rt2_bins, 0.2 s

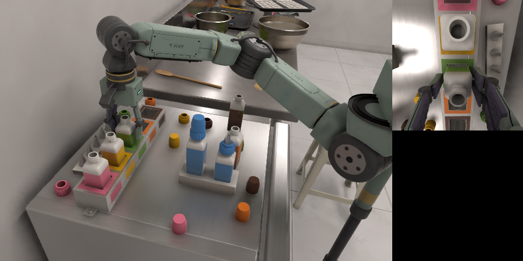R 782 29 85, 1 0 -100, 100 1 1, 54. Base. Camera 466 581 538, 19 -79 -58, -96 -26 5

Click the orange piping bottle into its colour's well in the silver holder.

0 128 128 155 128 129 125 140 128 128 128
